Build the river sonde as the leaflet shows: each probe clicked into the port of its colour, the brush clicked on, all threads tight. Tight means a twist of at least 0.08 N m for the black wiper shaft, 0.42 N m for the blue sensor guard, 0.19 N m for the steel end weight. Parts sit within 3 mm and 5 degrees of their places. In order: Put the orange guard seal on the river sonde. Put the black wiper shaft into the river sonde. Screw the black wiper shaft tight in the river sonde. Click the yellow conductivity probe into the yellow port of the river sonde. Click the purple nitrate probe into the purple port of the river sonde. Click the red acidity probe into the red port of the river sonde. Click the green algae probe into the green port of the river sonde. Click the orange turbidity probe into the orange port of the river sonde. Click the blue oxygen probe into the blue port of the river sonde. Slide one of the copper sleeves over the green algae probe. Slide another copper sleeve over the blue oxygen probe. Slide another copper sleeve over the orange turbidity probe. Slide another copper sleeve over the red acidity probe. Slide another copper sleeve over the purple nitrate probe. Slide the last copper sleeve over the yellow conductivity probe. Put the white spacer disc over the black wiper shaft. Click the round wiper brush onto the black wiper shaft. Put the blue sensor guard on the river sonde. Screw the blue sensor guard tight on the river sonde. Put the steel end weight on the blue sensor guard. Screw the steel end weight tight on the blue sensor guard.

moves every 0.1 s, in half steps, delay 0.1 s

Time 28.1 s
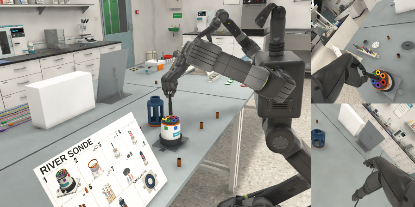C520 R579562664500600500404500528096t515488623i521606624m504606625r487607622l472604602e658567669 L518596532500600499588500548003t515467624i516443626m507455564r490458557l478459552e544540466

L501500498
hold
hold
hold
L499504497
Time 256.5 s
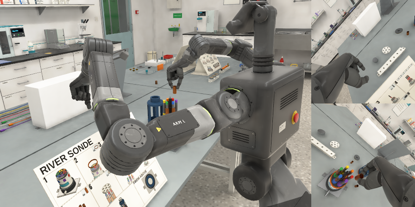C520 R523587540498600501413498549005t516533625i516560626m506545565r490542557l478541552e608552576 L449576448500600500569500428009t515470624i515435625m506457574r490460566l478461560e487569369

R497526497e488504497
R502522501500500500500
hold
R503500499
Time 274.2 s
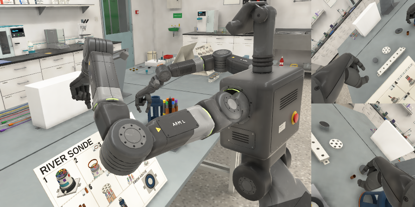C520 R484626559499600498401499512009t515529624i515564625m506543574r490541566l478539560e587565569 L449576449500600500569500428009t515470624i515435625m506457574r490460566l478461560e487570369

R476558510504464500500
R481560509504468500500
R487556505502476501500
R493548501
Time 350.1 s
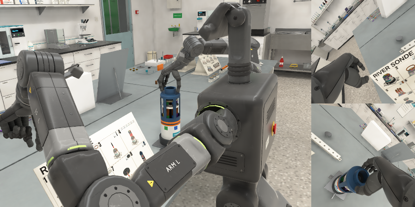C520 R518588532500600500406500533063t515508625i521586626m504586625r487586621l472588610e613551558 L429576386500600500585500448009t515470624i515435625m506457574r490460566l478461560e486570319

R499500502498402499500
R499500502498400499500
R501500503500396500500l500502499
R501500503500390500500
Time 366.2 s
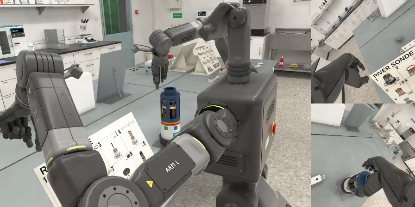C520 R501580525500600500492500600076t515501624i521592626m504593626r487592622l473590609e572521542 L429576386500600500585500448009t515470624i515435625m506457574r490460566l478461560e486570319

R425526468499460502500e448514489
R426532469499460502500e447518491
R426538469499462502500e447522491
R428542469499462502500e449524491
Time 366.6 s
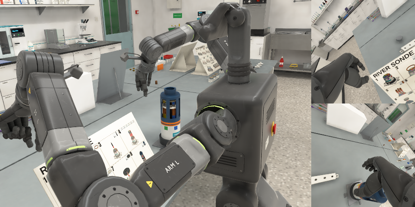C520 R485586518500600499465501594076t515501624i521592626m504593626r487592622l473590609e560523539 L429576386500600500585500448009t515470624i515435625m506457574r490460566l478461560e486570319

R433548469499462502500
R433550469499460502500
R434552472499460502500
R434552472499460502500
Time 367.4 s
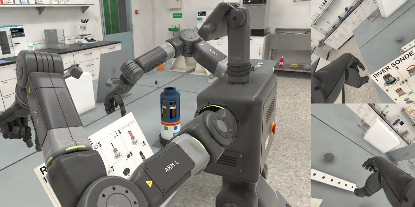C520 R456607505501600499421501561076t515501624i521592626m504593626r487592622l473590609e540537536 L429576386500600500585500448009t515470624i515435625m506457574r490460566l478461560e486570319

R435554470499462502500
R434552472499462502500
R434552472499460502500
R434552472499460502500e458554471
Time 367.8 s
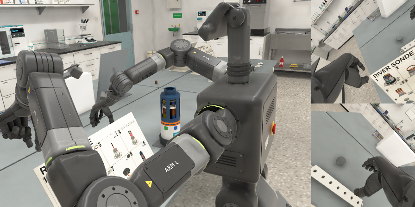C520 R442618499501600500407501537076t515501624i521592626m504593626r487592622l473590609e531547532 L429576386500600500585500448009t515470624i515435625m506457574r490460566l478461560e486570319

R435552470499462502500
R436550471499462502500
R436552471499462502500
R436552473501462503500
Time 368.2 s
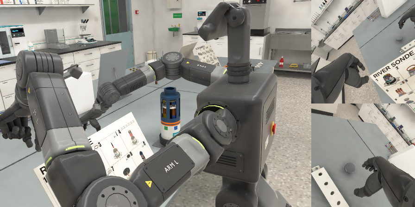C520 R428629492502600500400502510076t515501624i521592626m504593626r487592622l473590609e522560525 L429576386500600500585500448009t515470624i515435625m506457574r490460566l478461560e486570319

R441556475501466503500
R450556479499470502500e470594437
R472552488499482502500e483580454
R493546497e494558473
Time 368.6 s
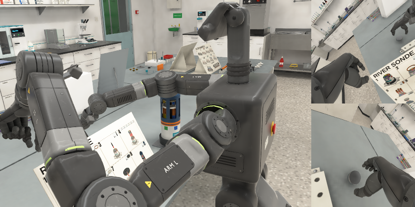C520 R416641487501600500401501486076t515501624i521592626m504593626r487592622l473590609e515577514 L429576386500600500585500448009t515470624i515435625m506457574r490460566l478461560e486570319

R499524502e500530489
Re501518494
hold
R504496502500500500500 L504496502
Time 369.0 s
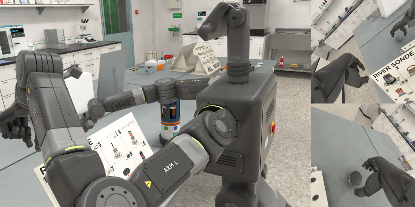C520 R415644488500600501401500485076t515501624i521592626m504593626r487592622l473590609e514583511 L429576386500600500585500448009t515470624i515435625m506457574r490460566l478461560e486570319

hold
R504498502
hold
hold
R504498500500500500500
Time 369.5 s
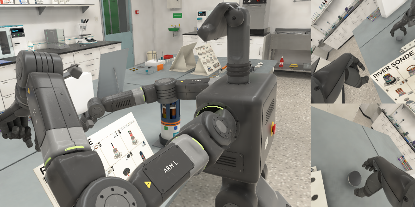C520 R415643488500600501401500485076t515501624i521592626m504593626r487592622l473590609e514583511 L429576386500600500585500448009t515470624i515435625m506457574r490460566l478461560e486570319

Re496490494
hold
R502494501e496484494
hold
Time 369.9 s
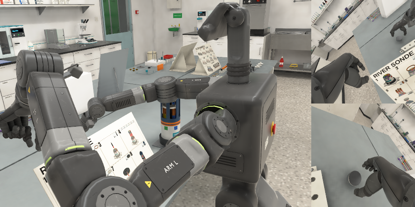C520 R415643488500600501401500485076t515501624i521592626m504593626r487592622l473590609e514582511 L429576386500600500585500448009t515470624i515435625m506457574r490460566l478461560e486570319

hold
hold
hold
hold
Re496484494
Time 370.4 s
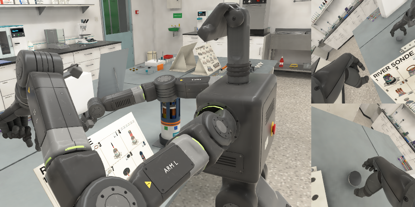C520 R415643488500600501401500485076t515501624i521592626m504593626r487592622l473590609e514581511 L429576386500600500585500448009t515470624i515435625m506457574r490460566l478461560e486570319

Re494474489
Re495472487
Re495472485
Re495476485
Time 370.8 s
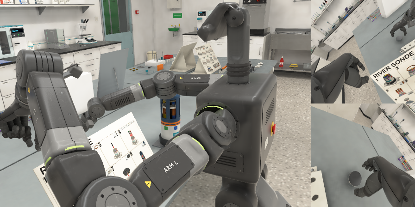C520 R415643488500600501401500485076t515501624i521592626m504593626r487592622l473590609e513577510 L429576386500600500585500448009t515470624i515435625m506457574r490460566l478461560e486570319

Re495480485
hold
hold
hold
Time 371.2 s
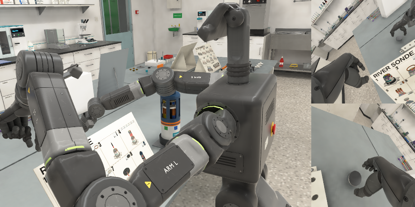C520 R415643488500600501401500485076t515501624i521592626m504593626r487592622l473590609e512572507 L429576386500600500585500448009t515470624i515435625m506457574r490460566l478461560e486570319

R509504493
R514510487497498501500
R511506489
hold
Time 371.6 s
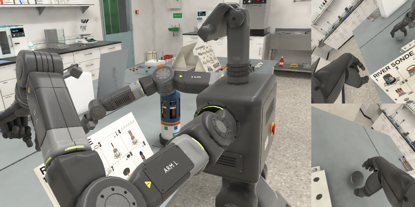C520 R416645486500600500401500485076t515501624i521592626m504593626r487592622l473590609e513572508 L429576386500600500585500448009t515470624i515435625m506457574r490460566l478461560e486570319

R503498499
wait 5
R506498501
hold
hold
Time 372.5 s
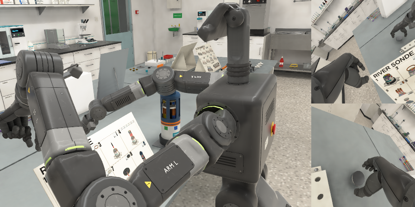C520 R417645486500600500401500484076t515501624i521592626m504593626r487592622l473590609e513572509 L429576386500600500585500448009t515470624i515435625m506457574r490460566l478461560e486570319

R502496501
hold
R503500499e500512500
R502512501e498524499
R501526503e499536497
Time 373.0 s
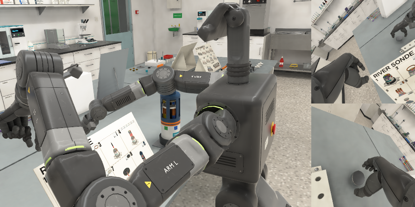C520 R417645486500600500401500484076t515501624i521592626m504593626r487592622l473590609e513572509 L429576386500600500585500448009t515470624i515435625m506457574r490460566l478461560e486570319

R502530501e498538495
R502526501500500500500
R504516502
hold
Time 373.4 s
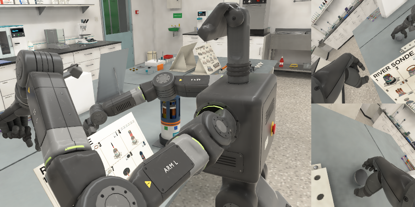C520 R417651486500600500401500485076t515501624i521592626m504593626r487592622l473590609e513579509 L429576386500600500585500448009t515470624i515435625m506457574r490460566l478461560e486570319

hold
hold
Rt500507500i500496499m500495499r501494500l499495500
Rt500512500i500490499m500489499r501489500l499490500
Rt500513500i500489500m500488500r500488500l499489500
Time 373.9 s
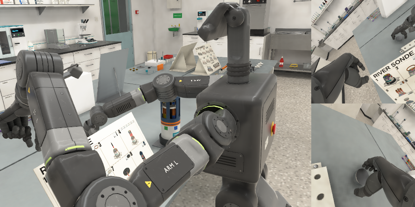C520 R417652486500600500401500484074t515503624i521591625m504591626r487591622l473590609e513579509 L429576386500600500585500448009t515470624i515435625m506457574r490460566l478461560e486570319

Rt500512500i500487500m500488500r500488500l500490500
Rt500510500i500488500m500489500r500493500
Rt501504500i500498500m500501500r500497500l501500500
Rt501512498i500495499m500500499l500503500
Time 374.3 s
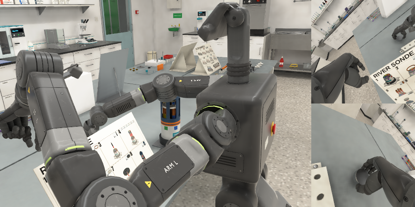C520 R417652486500600500401500484049t515514625i521579625m504578625r488576622l473576609e513579509 L429576386500600500585500448009t515470624i515435625m506457574r490460566l478461560e486570319

Rt502521496i500491499m501498499
hold
Rt502521496i499486498m500492499r500497500l500497500
Ri499485498l500496500
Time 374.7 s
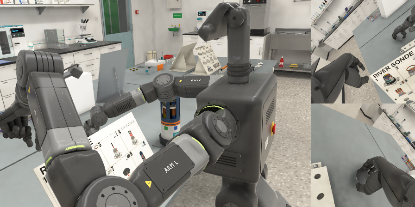C520 R417652486500600500401500484048t515517624i521580625m504580625r488576622l473578609e513579509 L429576386500600500585500448009t515470624i515435625m506457574r490460566l478461560e486570319

hold
hold
R503484499e500504504
R503468499e502500510
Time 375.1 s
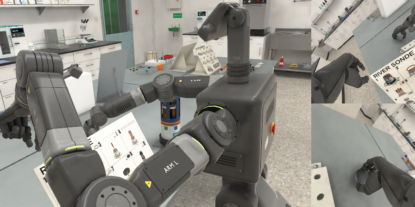C520 R417652486500600500401500484048t515516624i521580625m503578625r488573622l473575609e513579509 L429576386500600500585500448009t515470624i515435625m506457574r490460566l478461560e486570319

R502458501e503494512
R503456503e502490510
R504468502
hold
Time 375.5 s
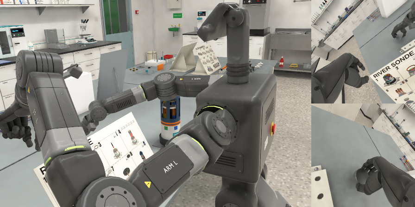C520 R417645486500600500401500484048t515516624i521580625m503578625r488573622l473575609e514579512 L429576386500600500585500448009t515470624i515435625m506457574r490460566l478461560e486570319

hold
hold
R502474496
R499448491e498492499
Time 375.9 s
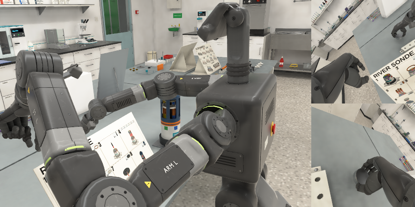C520 R416644486500600500401500484048t515516624i521580625m503578625r488573622l473575609e514578512 L429576386500600500585500448009t515470624i515435625m506457574r490460566l478461560e486570319

R497418488t500521496e496488498
R495402485e495484491
R492390483
R493386482
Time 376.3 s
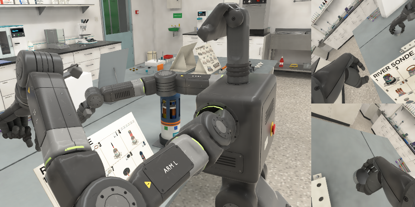C520 R415628483500600500401500484048t514516624i521579625m503578625r488573622l473575609e514575512 L429576386500600500585500448009t515470624i515435625m506457574r490460566l478461560e486570319

R493384480
R493384480
R496390483
R506404492
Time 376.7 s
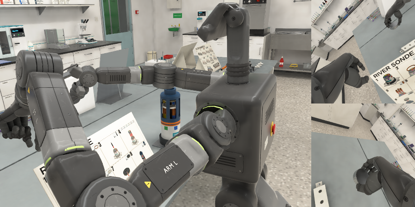C520 R413605479500600500401500484048t514516624i521579625m503579625r488573622l473575609e512565506 L429576386500600500585500448009t515470624i515435625m506457574r490460566l478461560e486570319

R532426507500494500500e512456523
R559448525500488500500e531464576
R583466546500486500500e549476610
R597472552498482499500e562486615
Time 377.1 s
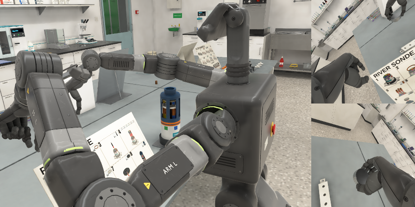C520 R420592481500600501402500479048t514516624i521579625m503579626r488573622l473575609e515557510 L429576386501600500585500448009t515470624i515435625m506457574r490460566l478461560e486570319

R602476552498482499500e568494607
R603478550498482499500e569498594
R602478552500482500500e572498585
R602474552500480500500e575498575
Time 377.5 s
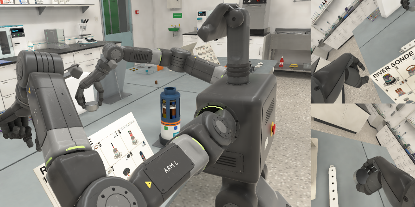C520 R440588492500600500406500467048t514516624i521579625m503579626r488573622l473575609e530555534 L429576386501600500585500448009t515470624i515435625m506457574r490460566l478461560e486570319

R604476553499480497500t503521496m501493498e581504571
R603478555499480497500
R603476555499482497500
R604476553498482499500
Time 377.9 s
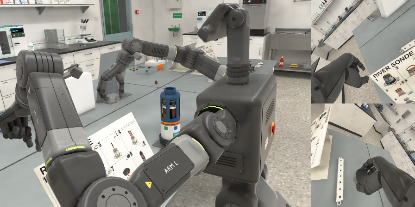C520 R460584503500600500411500454048t515516624i521579625m504578625r488573622l473575609e546556548 L429576386500600500585500448009t515470624i515435625m506457574r490460566l478461560e486570319

R602478552500482500500
R602478552500480500500e586508539
R603476555499480497500
R603476555499482497500
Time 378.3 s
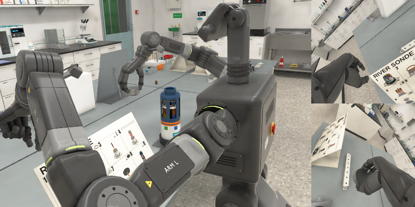C520 R481580513499600500418499443048t515516624i521579625m504578625r488573622l473575609e564558558 L429576386500600500585500448009t515470624i515435625m506457574r490460566l478461560e486570319

R602478552499482497500
R602478552500482500500
R602478552500480500500
R599480553499482497500e579512508
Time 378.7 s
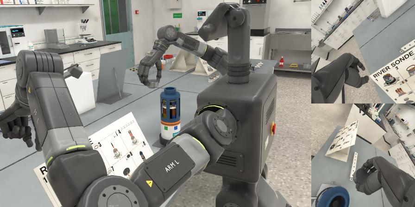C520 R501576524499600500426500433048t515516624i521579625m504578625r488573622l473575609e581561562 L429576386500600500585500448009t515470624i515435625m506457574r490460566l478461560e486570319

R587488546499484497500e570510504
R571498537499486497500t500521496e558512501
R543516522e541514500
R519526510501496498500e526510500
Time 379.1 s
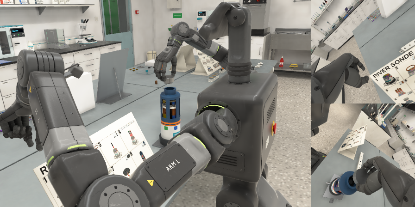C520 R518574533500600500433500425048t515516624i521579625m504578625r488573622l473575609e596564563 L429576386500600500585500448009t515470624i515435625m506457574r490460566l478461560e486570319

R506522502
hold
hold
hold
hold
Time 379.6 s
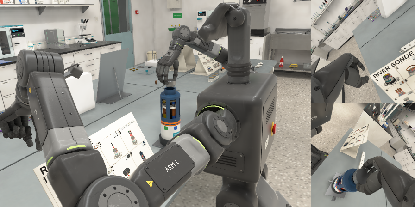C520 R519578533500600500434500425048t514516624i521579625m504578625r488573622l473575609e600566563 L429576386500600500585500448009t515470624i515435625m506457574r490460566l478461560e486570319

hold
R500498500
R498498499
hold
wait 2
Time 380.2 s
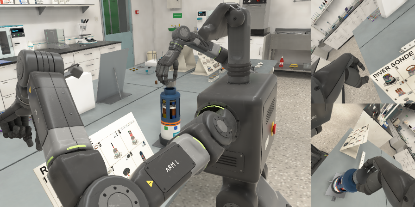C520 R519579533500600500434501425048t514516624i521579625m504578625r488573622l473575609e599566563 L429576386500600500585500448009t515470624i515435625m506457574r490460566l478461560e486570319

R502502501
R502508501
R502512501
R500510500t502521496
R500506500
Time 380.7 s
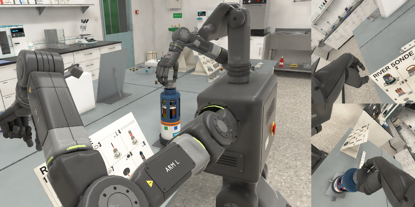C520 R519581533500600500434501425048t514516624i521579625m504578625r488573622l473575609e600566563 L429576386500600500585500448009t515470624i515435625m506457574r490460566l478461560e486570319

hold
hold
Rt503527494i499483497m500492498
R502498501500508500500t503528493i499482497m500491498
R503498499500542500500t503529493i499481497m500490498r500499500l500499500
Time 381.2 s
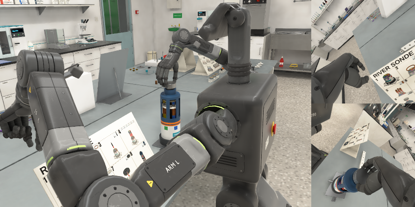C520 R519582533500600500434500425048t515517624i521579625m504579625r488573622l473575609e600567563 L429576386500600500585500448009t515470624i515435625m506457574r490460566l478461560e486570319

R503498499500580500500
R503498499500600500500
R501500498499602502500
R501500498500604500500
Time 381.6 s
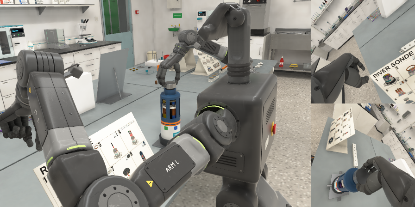C520 R519582533501600500407501462047t514517624i521580625m503579625r488572622l473574609e607567562 L429576386500600500585500448009t515470624i515435625m506457574r490460566l478461560e486570319

R501498498500604500500e485476500
R498500499500604500500
R498500499500604500500
R498498499501606498500
